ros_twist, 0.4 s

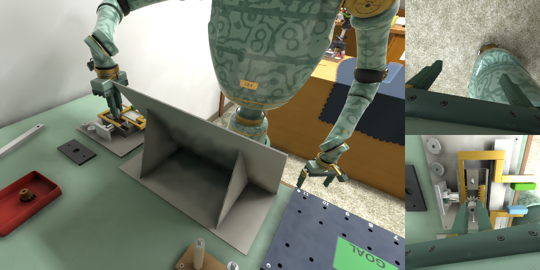R 373 -388 887, 1 1 -100, -100 -6 -1, 17. L 79 334 587, 0 0 -100, 51 -86 0, 110. Base. Camera 818 139 1277, -72 -32 -61, -44 90 4

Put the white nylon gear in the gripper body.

right_twist: {linear: {x: -0.002, y: 0.000, z: -0.025}, angular: {x: 0.00, y: 0.00, z: 0.00}}
right_gripper: {position: 0.000}
left_twist: {linear: {x: 0.000, y: 0.000, z: 0.000}, angular: {x: 0.00, y: 0.00, z: 0.00}}
left_gripper: {position: 0.110}
cmd_vel: {linear: {x: 0.000, y: 0.000}, angular: {z: 0.000}}
